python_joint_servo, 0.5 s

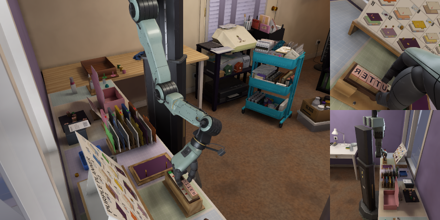R joints -55 21 75 -38 -98 90, 489 363 94, 0 -1 -100, 76 -65 1, 10, tips 20 36 148, 21 76 150, 8 54 76, -14 51 67. Torso joints 715. Base. Camera 1169 617 888, -77 -37 -52, -42 91 -4
arm.servo_j([-0.958, 0.371, 1.305, -0.659, -1.713, 1.576])
arm.gripper.move(0.010)
arm.move_thumb(0.020, 0.036, 0.148)
arm.move_index(0.021, 0.076, 0.150)
arm.move_middle(0.008, 0.054, 0.076)
arm.move_ring(-0.014, 0.051, 0.067)
torso.move(0.715)
base.move(0.000, 0.000, 0.000)

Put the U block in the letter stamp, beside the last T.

arm.servo_j([-0.958, 0.371, 1.303, -0.658, -1.712, 1.577])
arm.gripper.move(0.019)
arm.move_thumb(0.020, 0.029, 0.148)
arm.move_index(0.020, 0.083, 0.149)
arm.move_middle(0.008, 0.052, 0.085)
arm.move_ring(-0.013, 0.048, 0.075)
